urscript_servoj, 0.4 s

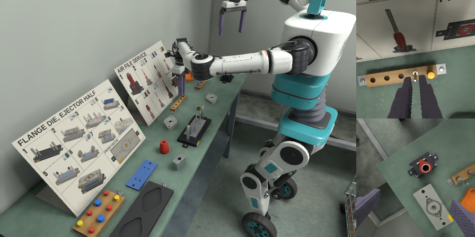R joints 110 36 -93 79 -75 102 -108, 520 -219 278, 0 0 -100, 47 88 0, 128. L joints 79 33 -84 75 81 -88 -126, 553 213 55, -1 0 -100, 22 -98 0, 14. Torso joints 357. Base. Camera -125 1102 706, 50 -63 -59, -79 -62 -1
servoj([1.9271, 0.6334, -1.6291, 1.3829, -1.3151, 1.7742, -1.8878]) # right
rq_move(0) # right
servoj([1.3737, 0.5809, -1.4631, 1.3035, 1.4150, -1.5312, -2.2058]) # left
rq_move(228) # left
set_torso([0.357])
set_base([0.000, 0.000, 0.0000])

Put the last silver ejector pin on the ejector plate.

servoj([1.9269, 0.6334, -1.6289, 1.3821, -1.3149, 1.7742, -1.8883]) # right
servoj([1.3591, 0.5838, -1.4656, 1.3065, 1.4039, -1.5122, -2.2044]) # left
set_base([0.000, 0.000, 0.0002])
